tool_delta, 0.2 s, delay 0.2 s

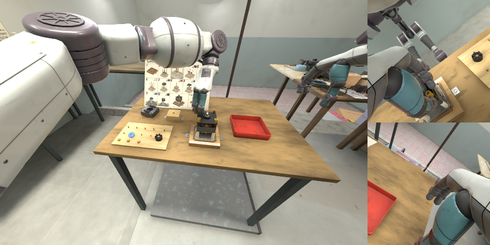R 489 200 427, 0 100 -1, 13 1 99, 90, tips 22 3 153, 34 113 155, 9 113 154. L 70 280 466, 0 100 0, 23 0 97, 18, tips 22 -42 153, 34 -79 154, 9 -82 154. Base. Head 4 38. Camera 420, 0 61 79, 100 0 0

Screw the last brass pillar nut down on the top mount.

R500500500500500500501t500500500i500500500m500500500 L500500480500500500485t499492500i499509500m500509500 B500500500
